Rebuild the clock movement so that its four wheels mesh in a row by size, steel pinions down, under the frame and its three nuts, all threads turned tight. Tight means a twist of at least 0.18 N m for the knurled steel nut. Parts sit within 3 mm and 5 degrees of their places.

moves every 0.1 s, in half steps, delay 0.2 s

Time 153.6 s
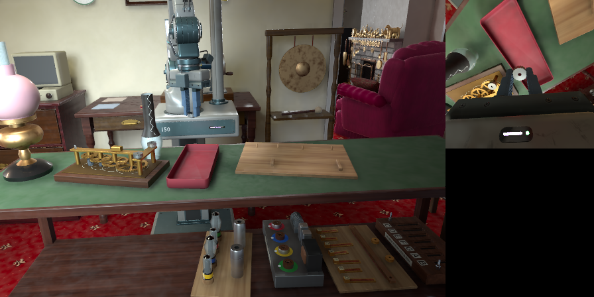C520 R472560488500600499586499449024e462449558

R383508494502490500500
R383508494500490502500
R382508491500490502500
R381508493500490500500
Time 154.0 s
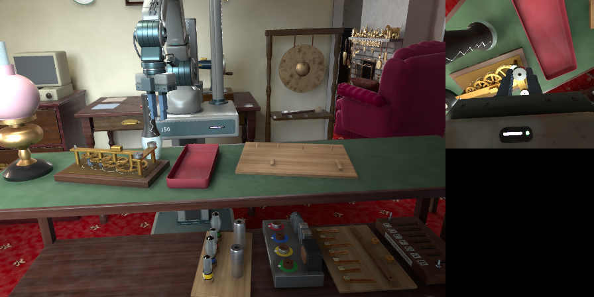C520 R449562486500600500590499456024e456450555

R383508494500490500500
R383510494500490500500
R383512494500490502500
R384514492500490500500
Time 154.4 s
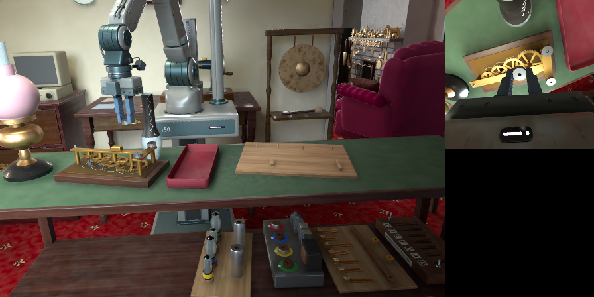C520 R425564485500600499593499462024e448453550

R386514492500490500500
R394512493500490500500
R407512496500492502500
R436508497
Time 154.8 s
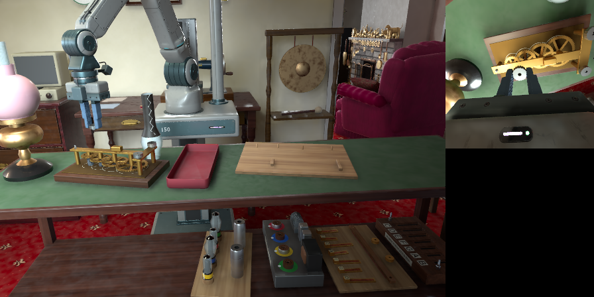C520 R401567483501600500595499469024e437458544

R466504498500498502500
R488500498
R498500500
hold
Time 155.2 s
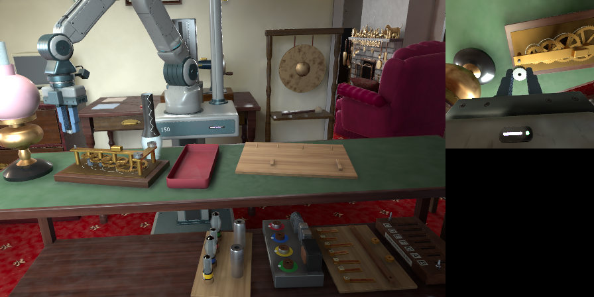C520 R390568483500600500596500472024e433461542

hold
hold
hold
R503514505
R505528509
